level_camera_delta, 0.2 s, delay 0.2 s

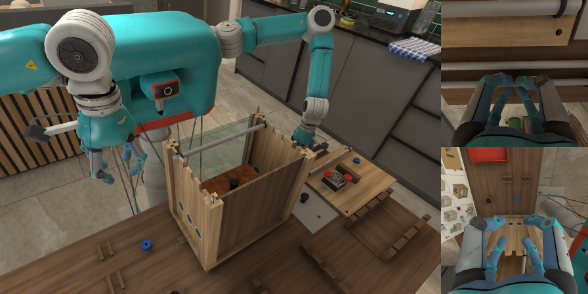R -161 333 310, -1 100 0, 20 1 98, 43, tips 0 -28 123, 28 0 123, 0 28 123, -28 0 123. L 353 652 724, -2 100 -1, -20 -2 -98, 11, tips 0 12 121, 13 0 122, 0 -13 121, -13 0 122. Base. Camera 650, 5 66 75, 100 -7 0

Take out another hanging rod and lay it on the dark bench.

R500500500500500500501i499500500m500499500r500500500 L501505500500500500489t500493496i482499489m501517489r519499488 B500500500
